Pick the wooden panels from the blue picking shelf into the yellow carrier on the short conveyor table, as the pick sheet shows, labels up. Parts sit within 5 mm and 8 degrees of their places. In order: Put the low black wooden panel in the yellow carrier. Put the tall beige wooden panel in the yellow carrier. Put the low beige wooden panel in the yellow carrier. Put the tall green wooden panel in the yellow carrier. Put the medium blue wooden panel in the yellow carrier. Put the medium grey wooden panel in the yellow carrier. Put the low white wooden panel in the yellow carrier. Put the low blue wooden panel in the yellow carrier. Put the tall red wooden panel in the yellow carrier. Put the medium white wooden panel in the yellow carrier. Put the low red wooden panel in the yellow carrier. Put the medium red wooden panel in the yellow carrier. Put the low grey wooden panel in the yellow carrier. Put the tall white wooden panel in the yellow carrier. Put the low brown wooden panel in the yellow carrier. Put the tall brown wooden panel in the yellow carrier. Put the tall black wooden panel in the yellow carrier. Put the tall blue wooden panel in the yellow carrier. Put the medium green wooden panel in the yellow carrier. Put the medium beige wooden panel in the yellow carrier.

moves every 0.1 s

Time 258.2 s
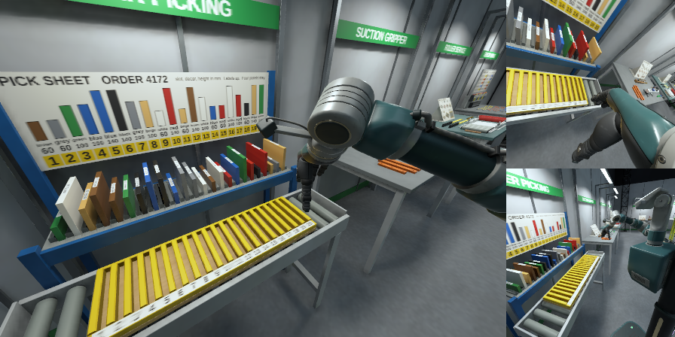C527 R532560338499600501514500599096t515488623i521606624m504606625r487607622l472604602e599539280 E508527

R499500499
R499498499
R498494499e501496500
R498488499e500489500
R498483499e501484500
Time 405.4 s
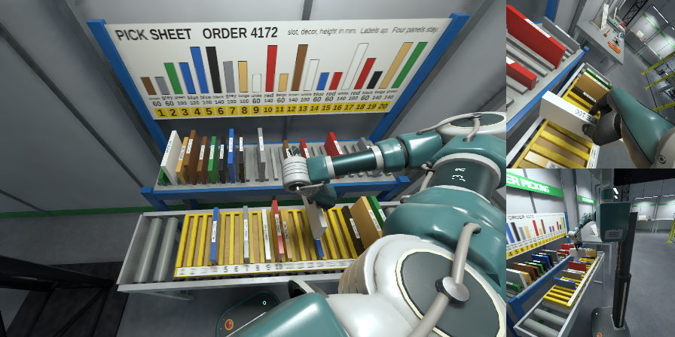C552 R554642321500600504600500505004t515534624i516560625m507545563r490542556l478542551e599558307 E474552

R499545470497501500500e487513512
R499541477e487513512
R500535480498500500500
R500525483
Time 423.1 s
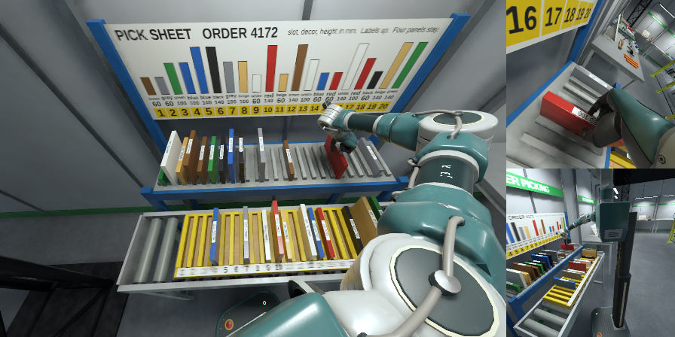C552 R593645388498599511600501505014t515526625i515568625m506543574r490540566l479539560e594560311 E474552

R499501498
hold
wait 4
R499498499
hold
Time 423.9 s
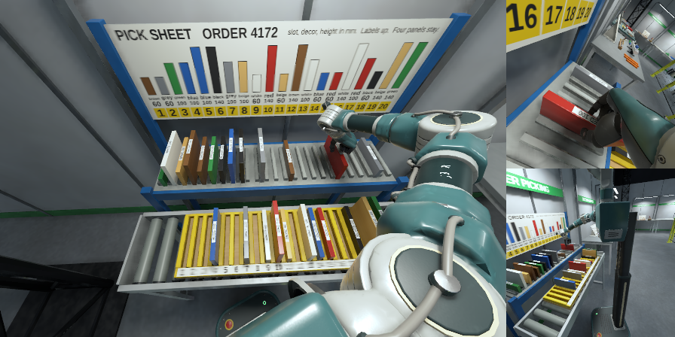C552 R593645389498599511600501505014t515526625i515568625m506543574r490540566l479539560e594560311 E474552

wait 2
Rt500506500i500495500
hold
Rt500506500i500495500
Rt500506500i500495500
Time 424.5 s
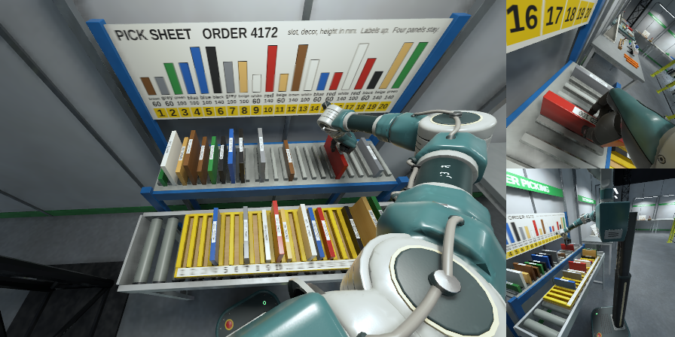C552 R593645389498599511600501505007t515531625i516563626m506543574r490540566l479539560e594560311 E474552

Rt500505500i500495500
Rt500502499i500498499
Rt502516494i503484494m500500498r500500498l500501499
Rt503530486i505471486m500500497r500500497l500500497
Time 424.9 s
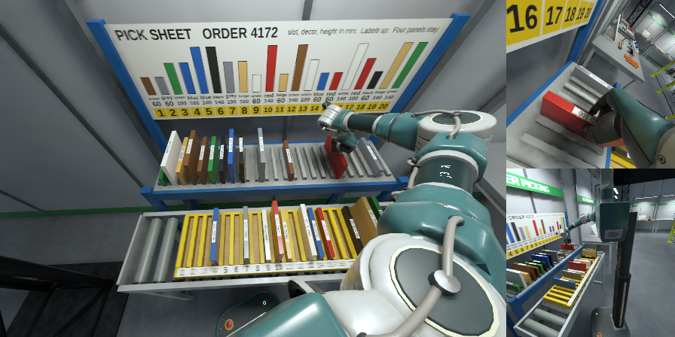C552 R593645389498599511600501505004t515534624i516561625m506543574r490540565l479539559e594560311 E474552

Rt505539479i507463479l501500497
Rt505537480m500500497r500500497l501500497
R499491497i506463479m500500497r500500497l501501497
R499479495t505536481m500500497
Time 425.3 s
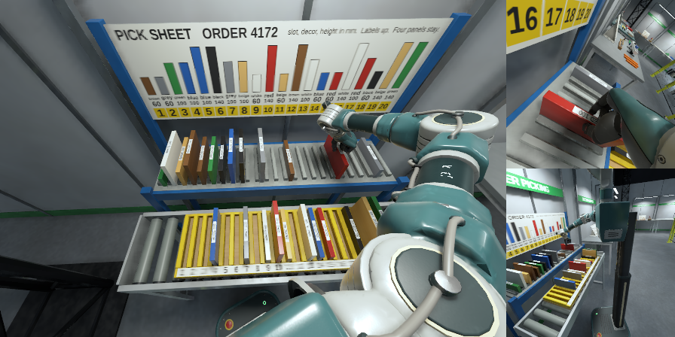C552 R593643388498599511600501505002t515535624i516561625m506543570r490540562l479540555e594560310 E474552

R500471484m500500497r500500497l500500498
R501474466499500500500m500500497r500500497l500500498
R502482450498500499500
R503490443m500500497r500501497l500501498
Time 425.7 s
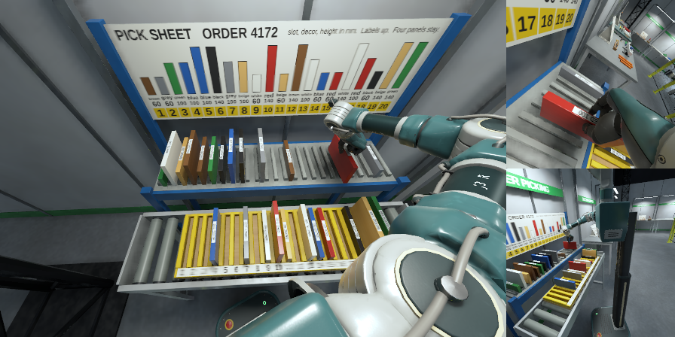C552 R594634374499599510600500505002t515535624i516561625m506543567r491540559l479540553e603556301 E474552

R502496440498500500500
R502499439498500500500m500500497
R501499439497500500500
R502498439m500501498r499501499l500501499e519495461
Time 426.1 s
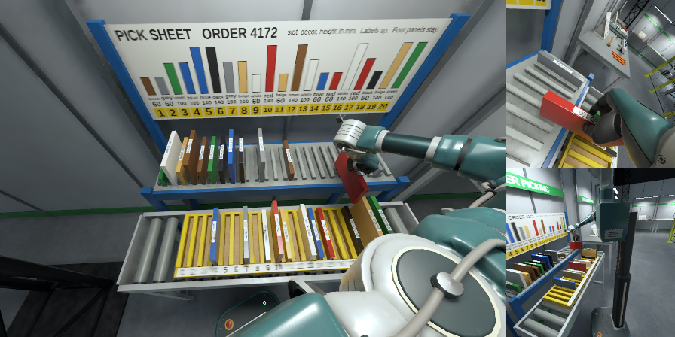C552 R595634351500600508600500505002t515535624i516561625m506544564r491541557l479541552e613554286 E474552

R502500439497500500500
R502503439e515496460
R499513444497500500500r500502499e509497471
R496527452497500500500e503499488
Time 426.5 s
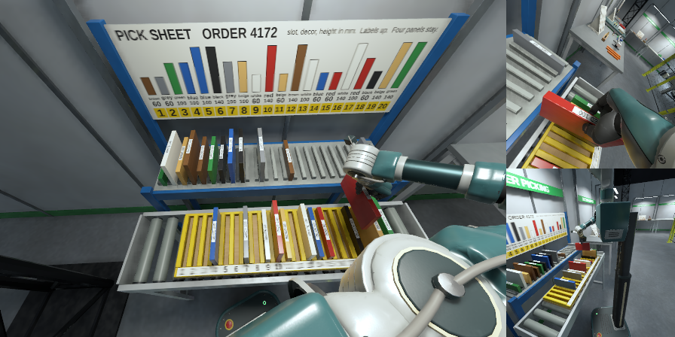C552 R595637328500600505600500505003t515535624i516561625m506545563r490542556l478542551e619552271 E474552

R495540462496500499500e499499507
R494545471e495503520
R496542477498500500500
R497535480
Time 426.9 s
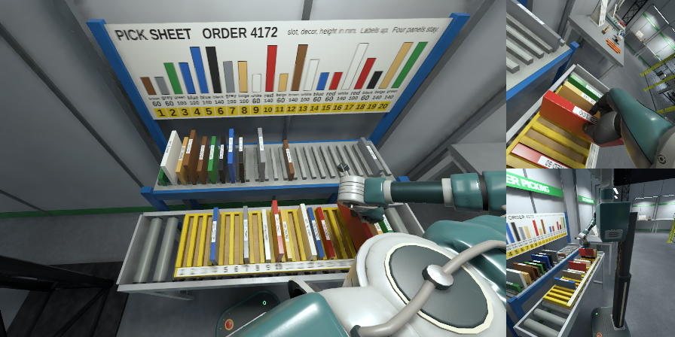C552 R594655316500600502600499505003t515535624i516561625m506545563r490543556l478542551e617552277 E474552

R499526483
R499519487
R500511492
R499504496
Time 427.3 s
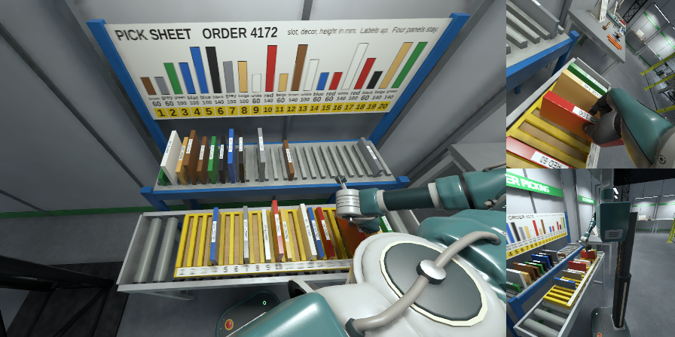C552 R594662312500600502600500505003t515535624i516561625m506545563r490543556l478542551e615554282 E474552

hold
R499498499499500500500
hold
hold
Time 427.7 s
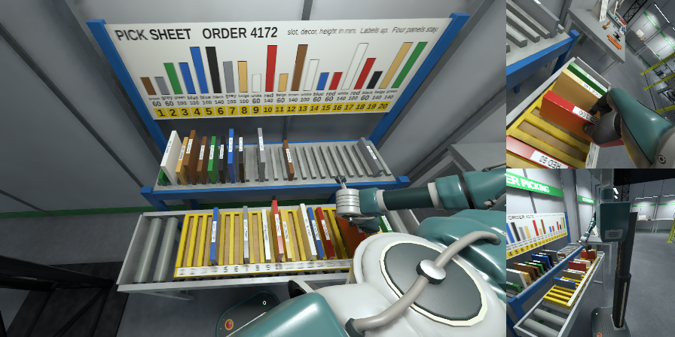C552 R594662312500600501600500505003t515535624i516561625m506545563r490543556l478542551e615554283 E474552

hold
hold
R499499500
R499500500
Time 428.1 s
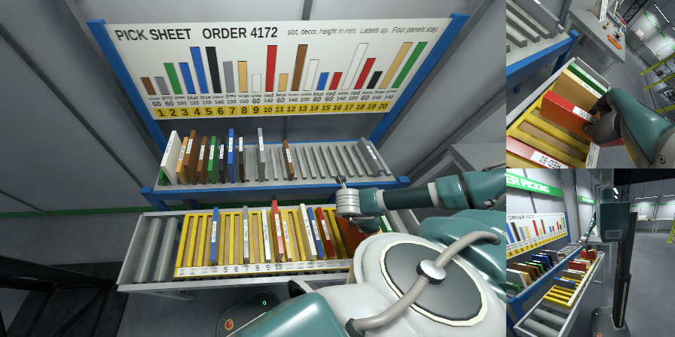C552 R594662312500600501600500505003t515535624i516561625m506545563r490543556l478542551e615554283 E474552

hold
hold
hold
R499503499500501499500
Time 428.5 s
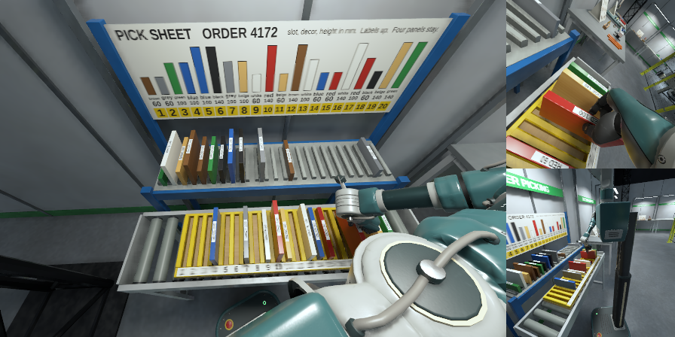C552 R594663313500600501600500505003t515535624i516561625m506545563r490543556l478542551e615554283 E474552

R499508499500501498500
R499512499
R499513500
R499513500
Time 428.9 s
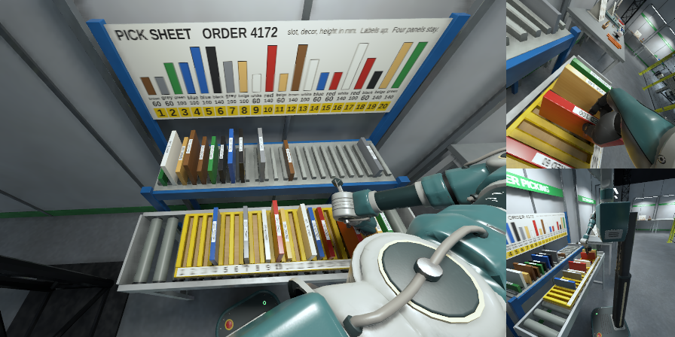C552 R594668313502600501600498504003t515535624i516561625m506545563r490543556l478542551e612556288 E474552

R499512500
R499510504
R499507509
R499505513
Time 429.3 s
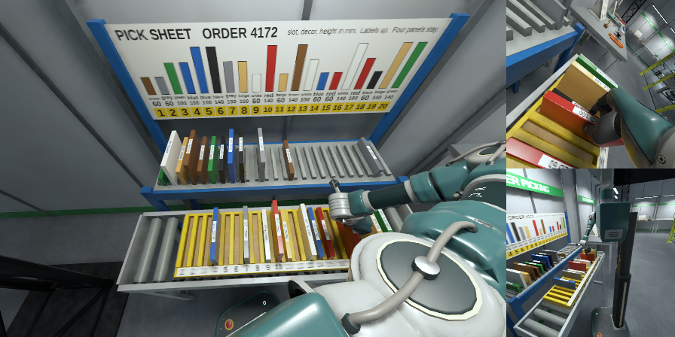C552 R594672315502600500600498504003t515535624i516561625m506545563r490543556l478542551e610559292 E474552

R499503512
R499503506502500500500
R499503499503500500500
R500507494505499500500
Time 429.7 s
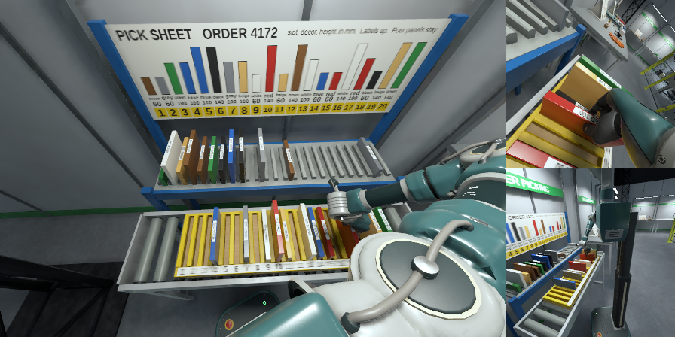C551 R594674317502600503600498504003t514535624i516561625m506545563r490543556l478542551e609560295 E474552

R500508491505499500500
R500506493
hold
hold
hold
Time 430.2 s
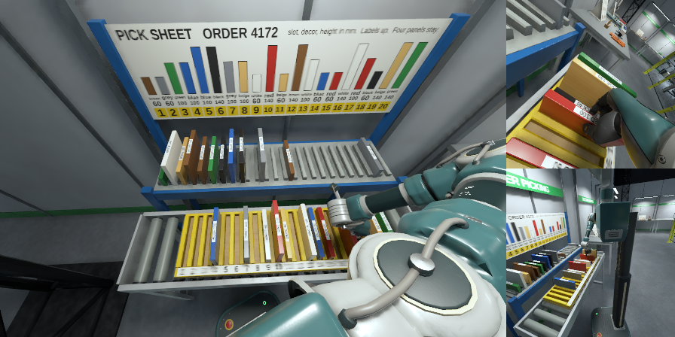C552 R594676315502600507600498504003t515535624i516561625m506545563r490543556l478542551e608561295 E474552

R499499499
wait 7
Rt504526489i505472487
R500500499t501508498i501491498
Rt500499500i500501500
Rt500499500i500501500
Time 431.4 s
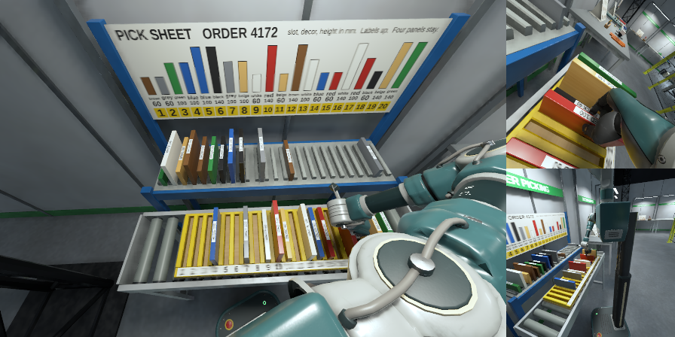C552 R594676315502600507600498504005t515534624i516562626m506545563r490543556l478542551e608561295 E474552

Rt500499500i500502500
Rt500498500i500502500
Rt500493500i500505500m500500502r500499502l500499501
Rt500492500m500499505r500498504l500499504
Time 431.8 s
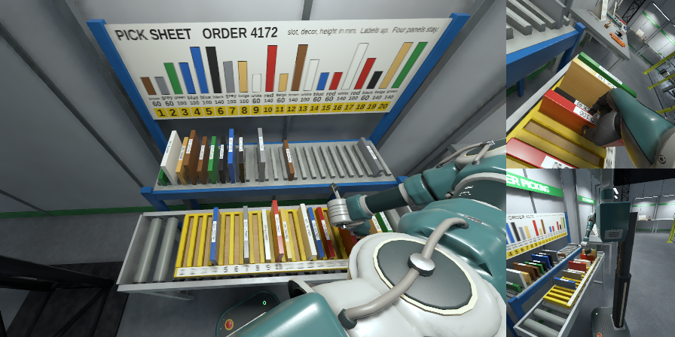C552 R594676315502600506600498504012t515529624i516567626m506544564r490543557l478541551e608561295 E474552

Rt500495500i499502500m500500506r500497505l500499503
Rm500500506r500499506l501499505
Rt500501500m500500502l500500503
Rm500500502r500500504l500500503
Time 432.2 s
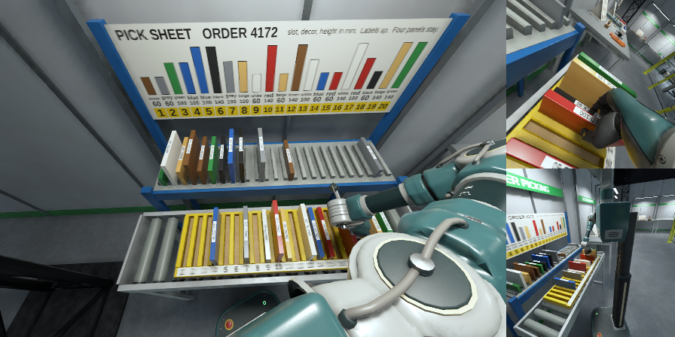C552 R594676315502600506600498504015t515526624i515568626m506544569r490541563l478540557e608561295 E474552

R499497499m500500502l500500502
R499485499m500501503r500500502
R500471501501500500500m500500502r500500502
R501459507502500501500m500500502l500500501
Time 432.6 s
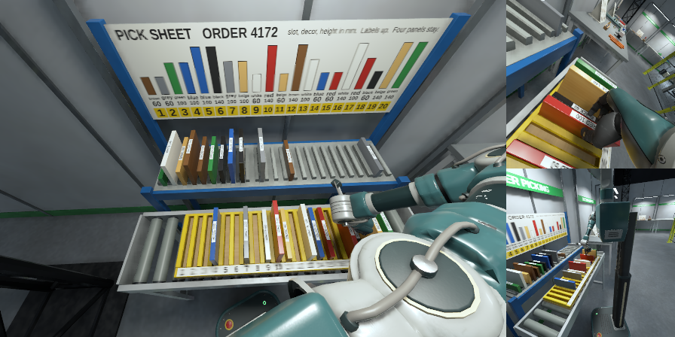C552 R594668315502600507600498504015t515526624i515568626m506544572r490540566l478540558e611558290 E474552

R503454515504500502500m500500502
R508456525505500503500m500500502
R513464534505500502500l501499501
R520475542504500501500m500500501
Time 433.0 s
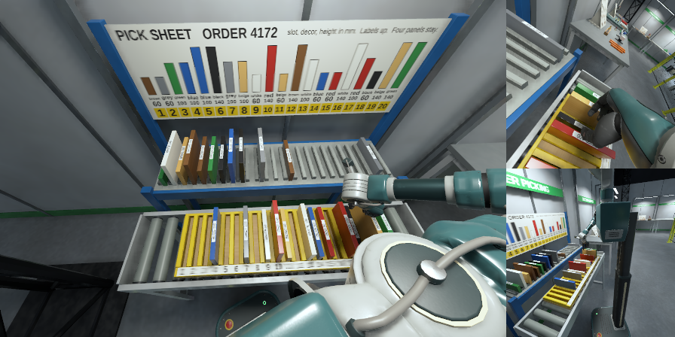C552 R598652327498599513600501505014t515526624i515568626m506544574r490540566l479539559e617551277 E474552

R524484545503500501500
R526488547503500500500e497497507
R527489546
R527489546502500500500
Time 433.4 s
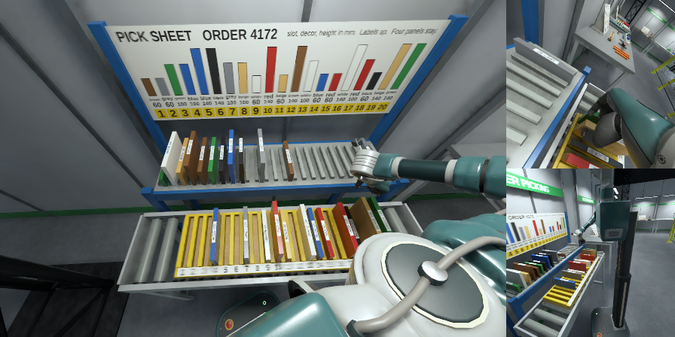C552 R609648346498599516600501505014t515526624i515568626m506544574r490540566l479539560e617551278 E474552

R527490546502500500500
R527492546502500500500
R527496546502500499500
R527499547
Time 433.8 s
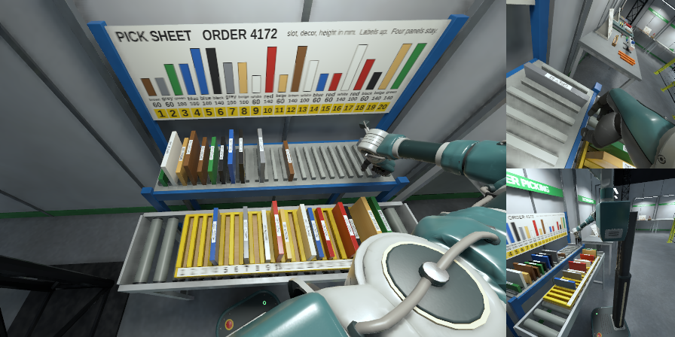C552 R620646365498598518600502505014t515526624i515568626m506544574r490540566l479539560e614554285 E474552

R527501546
R526501543
R524500539
R520500533
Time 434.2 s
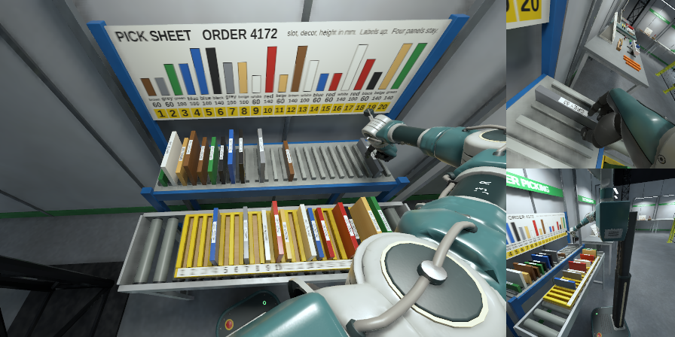C552 R630646383497598518600502505014t515526624i515568626m506544574r490540566l479539560e606558297 E474552

R516501527
R512503520
R508506513
R504509506
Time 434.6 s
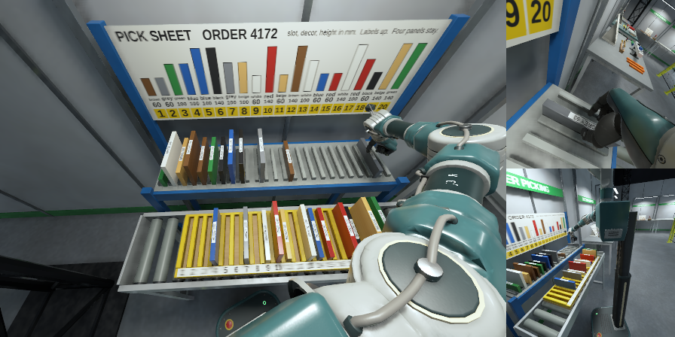C552 R635649391498598518600502505014t515526624i515568626m506544574r490540566l479539560e599563306 E474552

R501513500
R500513498
R499513497
R499509498
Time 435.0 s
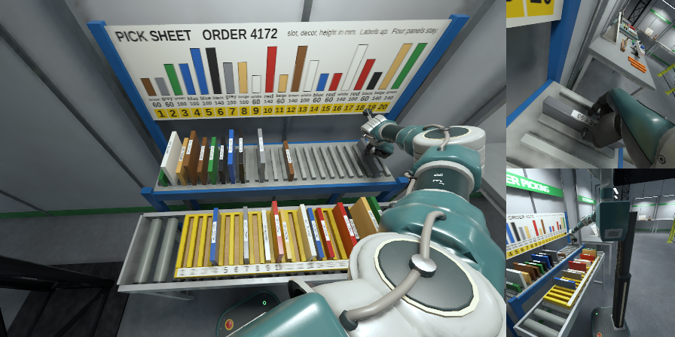C552 R636654391498598518600501505014t515526624i515568626m506544574r490540566l479539560e596567308 E474552

R499506498
R498502498
hold
hold
hold
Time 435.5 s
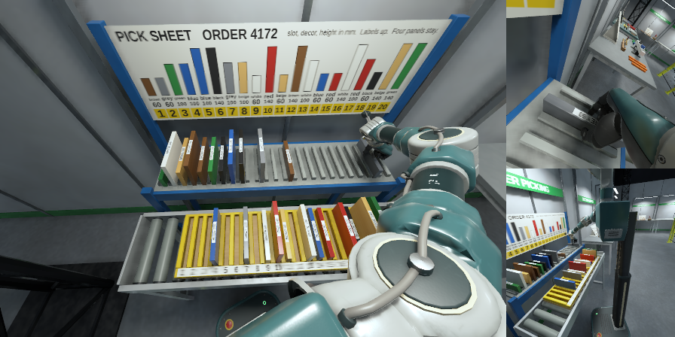C552 R636656391498598518600501505014t515526624i515568626m506544574r490540566l479539560e595568309 E474552

hold
R499498497
R498497496
hold
hold
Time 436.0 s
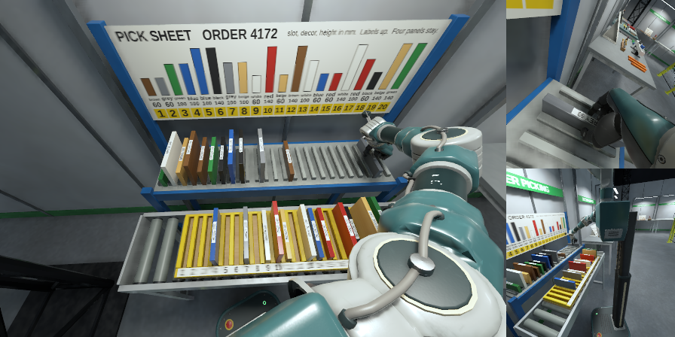C552 R635655391498598518600501504014t515526624i515568626m506544574r490540566l479539560e595567308 E474552

hold
Ri500498500
Rt500505500i500494500
hold
Rt500505500i501494500
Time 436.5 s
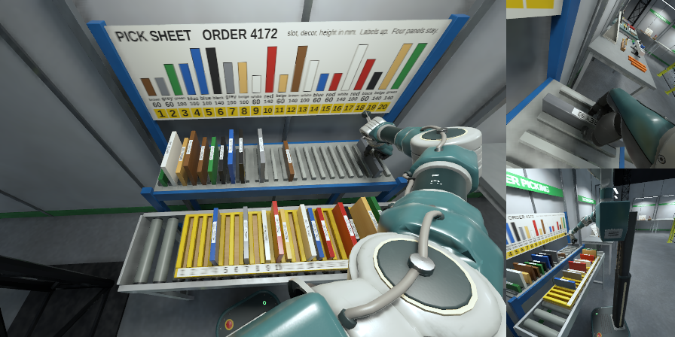C552 R635656391498598518600501505008t515530624i515563626m506544574r490540566l479539560e595567308 E474552

Rt500504500i501493500
Rt500504500i500497500
Rt501508498i502490497r500500499
Rt502523491i504476489m500500497r500500497l500500498
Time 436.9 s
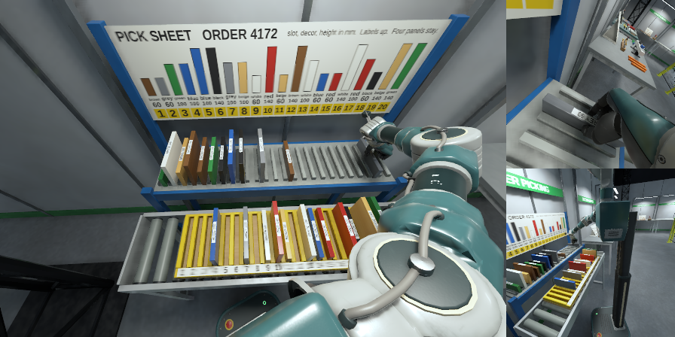C552 R635655391498598518600501504005t515532625i516560626m506544574r490540566l479539560e595567308 E474552

Rt504536482i507464480
R499491497t504538480i505463478m500500497r500500497l501500497
R499478496t504539480i502463478m500500497r500500497l501501497
R494469489m500500497r500500497
